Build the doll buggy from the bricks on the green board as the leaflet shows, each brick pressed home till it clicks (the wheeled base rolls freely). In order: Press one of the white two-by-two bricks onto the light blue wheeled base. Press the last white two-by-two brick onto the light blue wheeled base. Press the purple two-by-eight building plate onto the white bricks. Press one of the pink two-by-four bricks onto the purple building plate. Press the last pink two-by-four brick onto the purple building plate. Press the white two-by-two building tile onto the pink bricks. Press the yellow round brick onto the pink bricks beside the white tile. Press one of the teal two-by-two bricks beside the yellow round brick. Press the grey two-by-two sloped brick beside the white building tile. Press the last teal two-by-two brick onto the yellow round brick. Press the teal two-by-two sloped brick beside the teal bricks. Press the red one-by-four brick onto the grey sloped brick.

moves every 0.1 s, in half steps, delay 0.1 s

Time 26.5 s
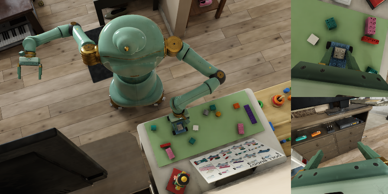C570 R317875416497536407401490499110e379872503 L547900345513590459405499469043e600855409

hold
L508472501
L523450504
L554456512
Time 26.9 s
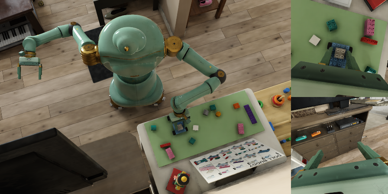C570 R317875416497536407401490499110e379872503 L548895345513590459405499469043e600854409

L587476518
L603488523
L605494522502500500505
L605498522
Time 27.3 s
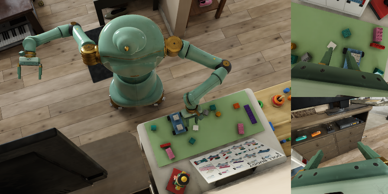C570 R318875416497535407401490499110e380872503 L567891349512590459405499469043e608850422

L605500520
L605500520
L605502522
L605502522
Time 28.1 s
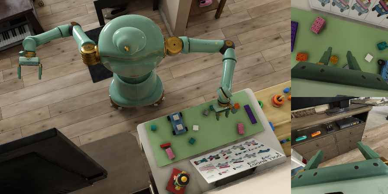C570 R317875416497535407401490499110e379872503 L614891358513591459405499469048e614844451

L605504520
L605504522
L605504522
L603504521
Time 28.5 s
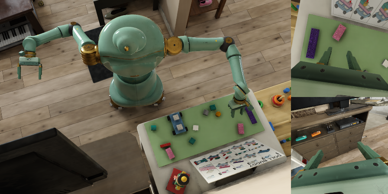C570 R317875416497535407401490499110e379872503 L636893362513591459405499469048e614842456

L601506521
L591510518
L574516514
L543522507502498498500
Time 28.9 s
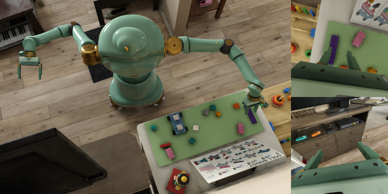C570 R318875416497535407401490499110e379872503 L657894367512590459405499469048e614844453

L517526504
L504518502
hold
hold
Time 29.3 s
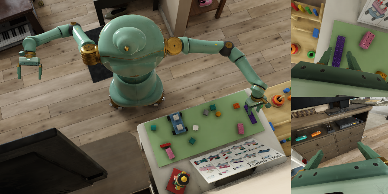C570 R317875416497535407401490499110e379872503 L662899368514591460405500469048e614845450

hold
hold
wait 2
L500512500
L500524498
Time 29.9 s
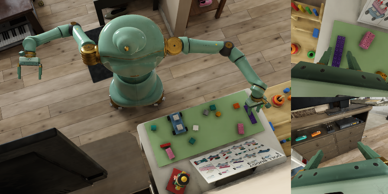C570 R317875416497536407401490499110e379872503 L662899367514591460405500468048e614845450

L500536498
L498542500
L500534500
L500522500
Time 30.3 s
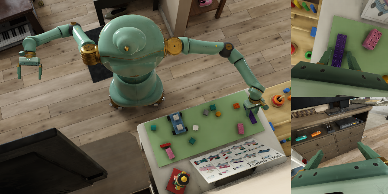C570 R318875416497536407401490499110e379872503 L661907367514591460405500468048e614847449

hold
L500502502
hold
L500500500500500500460
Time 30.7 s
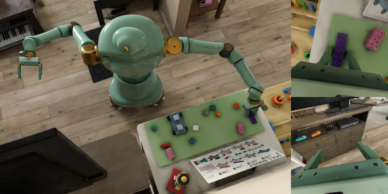C570 R317875416497536407401490499110e379872503 L661909367514591460405500468048e614847449

L500500500500500500460
L500500502500500500469
hold
hold
hold
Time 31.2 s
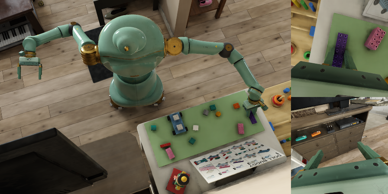C570 R317875416497536407401490499110e379872503 L661909367513591460405500468031e614847449

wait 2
L498474500
L492446499
L463436494
L430444490
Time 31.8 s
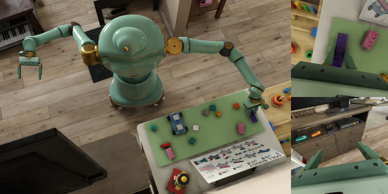C570 R318875416497535407401490499110e380872503 L660902367514591460405500468031e614846450

L410458488
L402472489
L398484487
L396488486
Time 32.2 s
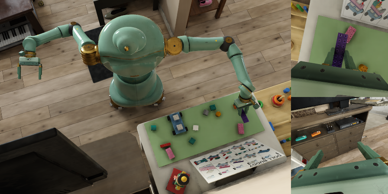C570 R317875416497536407401490499110e380872503 L640894364514590460405501468031e614842456

L396490488
L396490488
L398490485
L398492485
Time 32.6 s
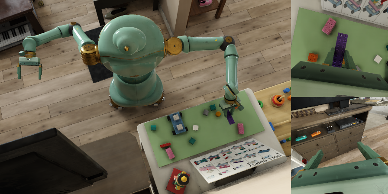C570 R317875416497536407401490499110e380872503 L618891361514591460405500468031e614842457

L398494485
L396494488
L396494488
L398494485498502500500e494516442
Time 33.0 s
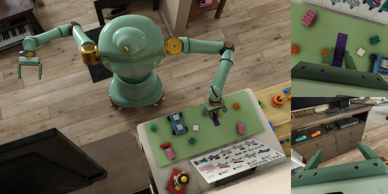C570 R317875416497536407401490499110e380872503 L595890358513591460405500468031e614845449

L398494485
L398494487
L398498487
L398498487
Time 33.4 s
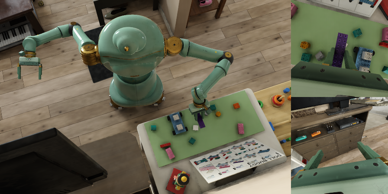C570 R317875416497536407401490499110e380872503 L573889355513590459405500469031e612849435

L398498487
L400498487
L414506489e462502428
L437514493e470492449
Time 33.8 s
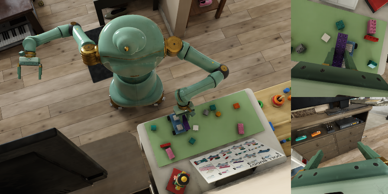C570 R317875416497536407401490499110e380872503 L551889352513590459405500469031e605853416

L465524496e483492474
L490526499500502502500e496496496
L498518502e502500504
L500506502
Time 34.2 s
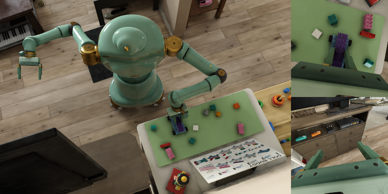C570 R317875416497536407401490499110e379872503 L545894352513591460405500470031e601851409

hold
hold
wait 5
L502506502
L504512502500498500500
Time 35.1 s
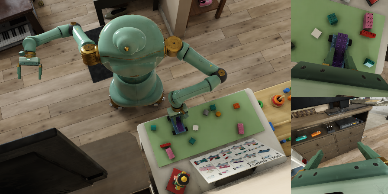C570 R317875416497536407401490499110e379872503 L545894352512591460405499470031e601851409

L502516502
L500516502
L498518502
L500516500504500500500
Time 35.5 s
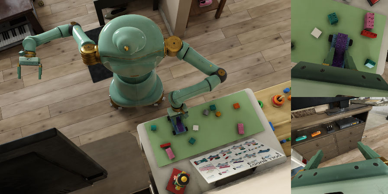C570 R317875416497535407401490499110e379872503 L545896352513590459405499469031e601852410

L500508500504500500500
L500500500
L498496500
L496496500
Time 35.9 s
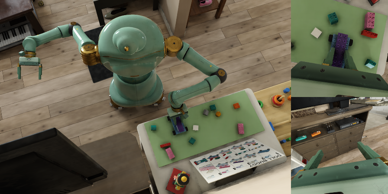C570 R317875416497536407401490499110e379872503 L545896352513591460405500469031e601852410

hold
hold
hold
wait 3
L500514500
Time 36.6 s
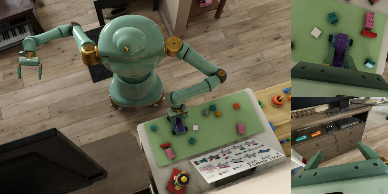C570 R317875416497536407401490499110e379872503 L544895352513591460405500469031e600852409

L500528500
L498526502
L500522502
L500512500
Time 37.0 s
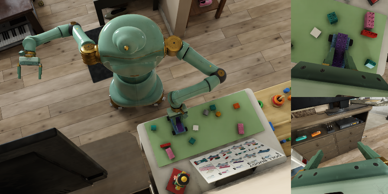C570 R317875416497535407401490499110e380872503 L544896352513590459405500469031e600853409

L500502500504500500512
L500498500
hold
hold
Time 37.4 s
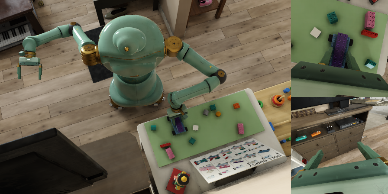C570 R317875416497536407401490499110e380872503 L544896351513591460405501469043e600852409

hold
hold
L506474501
L518452500500502500500
L550458496500504500500
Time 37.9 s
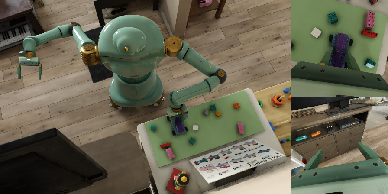C570 R317875416497536407401490499110e379872503 L545894351513591460405501469043e600851409

L584476493500508502500
L600488491500510502500
L604496492500510500505
L602500493500510498500
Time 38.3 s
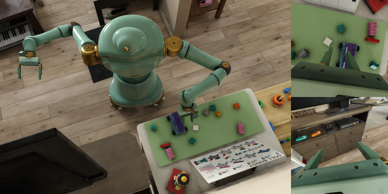C570 R318875416497535407401490499110e379872503 L560888350510591460403500474043e607848421

L602500491500510500500
L602504493500510500500
L602504493500508500500
L602504493500508500500
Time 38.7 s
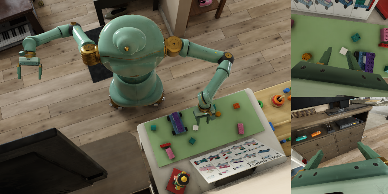C570 R317875416497535407401490499110e379872503 L583888348507591459402500482048e612847435

L602504491500510500500
L602506491498510500500
L600506493498510498500
L600506493500510498500
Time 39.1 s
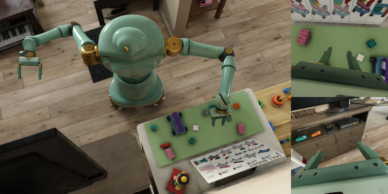C570 R317875416497535407401490499110e379872503 L605890346504591459401499489048e613846441

L600506491500508500500
L598508491500508500500
L596510491500510498500
L586512492500508498500e492500467
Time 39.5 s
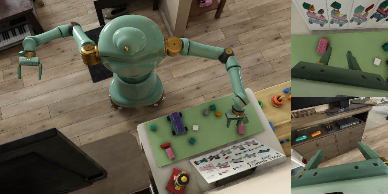C570 R318875416497535407401490499110e379872503 L627891344501591458400499497048e613847438

L570516494500506498500
L540522496
L512528499
L500518498500500500500
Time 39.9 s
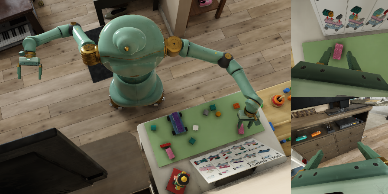C570 R318875416497535407401490499110e379872503 L642895343499591458400500502048e611848432

hold
hold
hold
hold
L500512502
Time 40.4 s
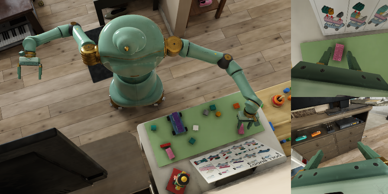C570 R317875416497536407401490499110e379872503 L642897343499591458400500502048e611849431

L500524502
L498536500
L498542500
L500534500
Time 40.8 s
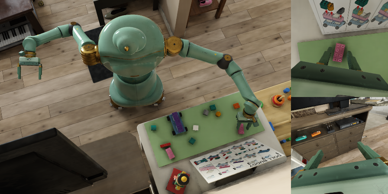C570 R317875416497536407401490499110e380872503 L642902343499591458400500502048e611850432

L500522500
L500510500
hold
hold
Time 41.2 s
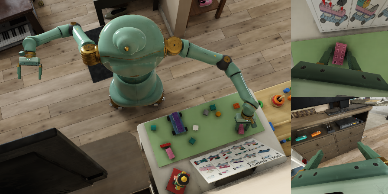C570 R317875416497536407401490499110e379872503 L642908343499591458400500501048e611852431

L500498502500500498460
L500498502500500498460
L500500502500500500460
L500500500500500500490
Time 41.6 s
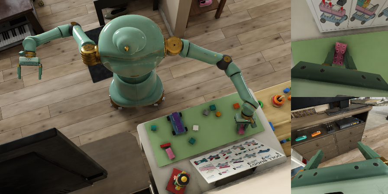C570 R317875416497536407401490499110e379872503 L642908343500591458400501501031e611852431

L498500500500500500490
L498500500500500500490
hold
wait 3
L486480504
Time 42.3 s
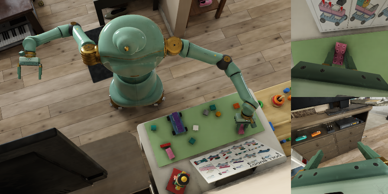C570 R317875416497536407401490499110e379872503 L642908343500591458400500501031e611852432

L466464506500498500500
L437462511500494500500
L411472516500490502500
L399478517500490502500
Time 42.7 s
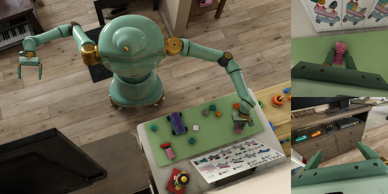C570 R317875416497536407401490499110e379872503 L634902344501591458400501499031e612850437

L395478518500490502500
L397480518500490502500
L397480518500490502500
L397480518500490500500
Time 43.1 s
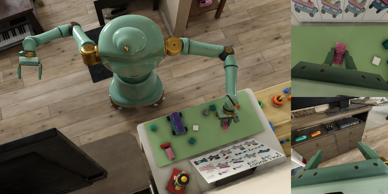C570 R317875416497536407401490499110e380872503 L612898348504591458400501491031e614847444

L397480516500492500500
L397482516500492502500
L397482516500490502500
L399482515502490500500e493500458
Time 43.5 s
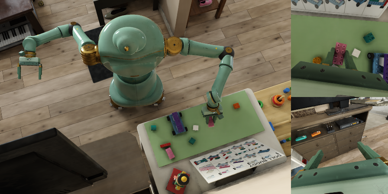C570 R317875416497536407401490499110e380872503 L590894352507590458401500484031e614847442

L397482516502490500500
L397482518500490500500
L397484518500490502500
L397484516500490502500
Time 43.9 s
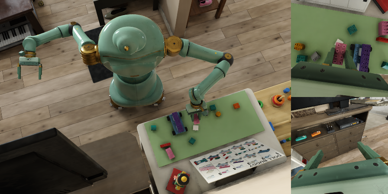C570 R317875416497536407401490499110e380872503 L568890355511591459403501476031e611848431

L401488515500492500500
L415496514500492500500
L433506512500494500500
L461518508e478496466
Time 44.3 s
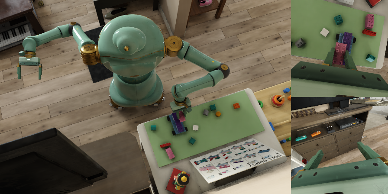C570 R317875416497536407401490499110e380872503 L547887358513590459405500469031e603849414

L488526503e495494492
L500518502
hold
hold
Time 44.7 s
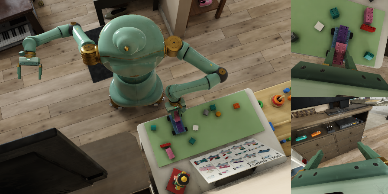C570 R318875416497536407401490499110e379872503 L542892359514591460405500469031e601848409

hold
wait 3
L500504498
L502510498
L502516498
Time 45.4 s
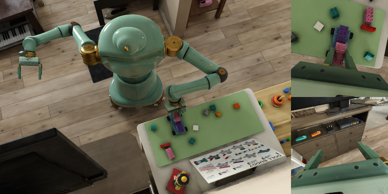C570 R317875416497536407401490499110e379872503 L542893359513591460405500469031e601849410

L500520500502498500500
L500522500
L502520500504500502500
L502512502
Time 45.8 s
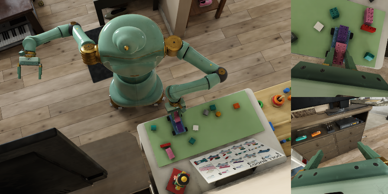C570 R317875416497535407401490499110e379872503 L542893359514590459405500468031e601849409

L500504502
L500500502
hold
hold
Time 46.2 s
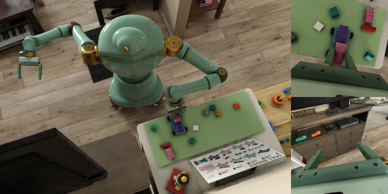C570 R317875416497536407401490499110e379872503 L542893359513591461405500468031e601849409

hold
hold
L500496500
L500492500498500500500
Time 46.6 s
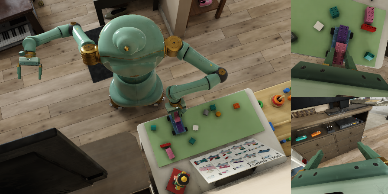C570 R317875416497536407401490499110e379872503 L542893359513591461405500468031e601849409

hold
hold
hold
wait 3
L502506504
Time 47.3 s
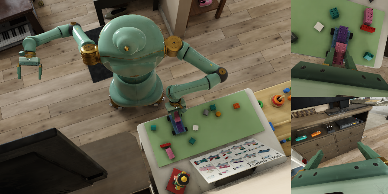C570 R317875416497536407401490499110e379872503 L542892359513591460405500468031e601849410

L503514506
L500518504
L498520504
L498522502504500500500
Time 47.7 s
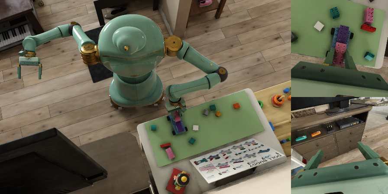C570 R317875416497535407401490499110e379872503 L542893360513590459405499469031e601849410

L500522500
L500514500
L500504500
L500502500
